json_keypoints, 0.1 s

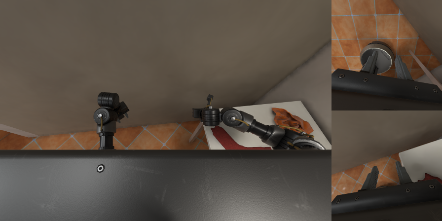R 461 -200 136, 56 0 -83, 0 -100 0, 44. L 421 261 111, 0 -1 -100, 60 -80 0, 44. Base. Head 0 63. Camera 113 1 820, 45 0 -89, 0 -100 0
{"right": {"points": [393.1, -199.2, 234.7, 460.8, -167.5, 135.5, 460.9, -231.7, 135.8]}, "left": {"points": [421.3, 261.5, 231.4, 440.2, 235.2, 111.6, 401.8, 285.9, 111.3]}, "base": [0.0, 0.0, 0.000], "head": [0.000, 1.099]}

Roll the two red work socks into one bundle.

{"right": {"points": [393.5, -199.7, 234.4, 461.2, -167.8, 135.3, 461.3, -232.1, 135.5]}, "left": {"points": [421.8, 260.9, 231.4, 440.6, 234.7, 111.5, 402.3, 285.4, 111.3]}, "base": [-0.2, 0.0, -0.035], "head": [-0.002, 1.098]}
